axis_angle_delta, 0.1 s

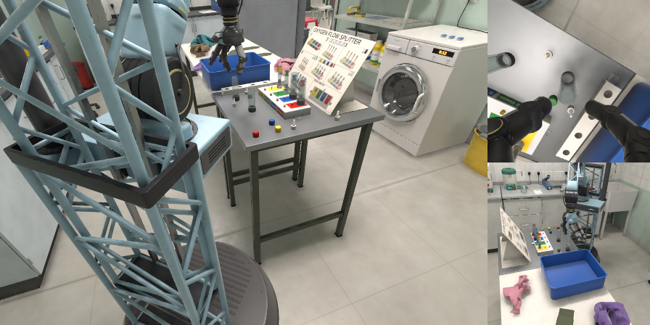R 710 133 948, 0 0 -100, 37 93 0, 43, tips 0 -34 176, 30 125 157, 0 32 178, -30 125 157. Base. Camera -334 -398 1290, 72 35 -60, 40 -91 -5

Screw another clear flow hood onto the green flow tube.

position: -0.1 -0.1 -0.5; rotation: 0.25 -0.15 -0.96 0.1; gripper: 4.4; thumb: 0.0 0.0 0.0; index: 0.0 -0.1 0.0; middle: 0.0 0.0 0.0; ring: 0.0 0.0 0.0
base: 0.0 0.0 0.0
